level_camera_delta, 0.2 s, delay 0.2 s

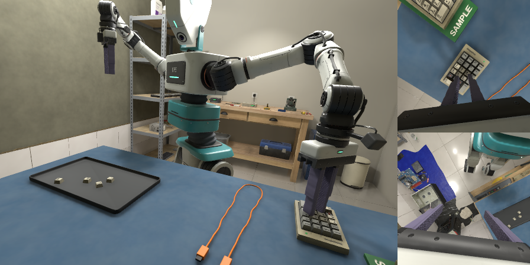R -416 -9 986, 0 100 0, 51 0 -86, 128. L 303 276 434, 0 100 0, -93 0 -38, 26. Camera 316, 2 25 97, 100 -8 0

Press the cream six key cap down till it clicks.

R500500500 L500496500500500500480
